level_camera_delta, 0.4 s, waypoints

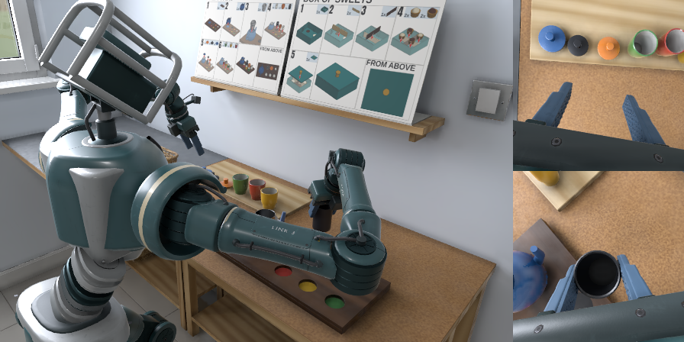R 182 521 939, -13 86 49, 96 0 26, 49. L -199 456 1236, 31 93 22, 60 -1 -80, 68. Base. Camera 631, 0 40 92, 100 -1 0

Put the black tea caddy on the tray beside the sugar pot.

R472507454500500500488 L500500500
